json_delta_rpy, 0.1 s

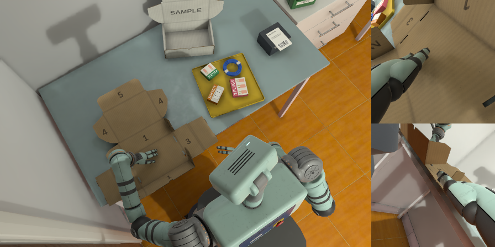R 271 -137 754, 29 32 -90, 63 64 44, 24, tips 47 87 62, 22 118 85, 4 129 86. L 462 241 788, 0 19 -98, -8 98 19, 25, tips 46 -87 63, 23 -120 81, 4 -129 85. Base. Camera 46 227 2256, 30 -17 -94, -55 -84 -2

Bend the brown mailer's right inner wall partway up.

{"right": {"position": {"x": -0.3, "y": -0.5, "z": 0.0}}, "left": {"grip": 0.13}}
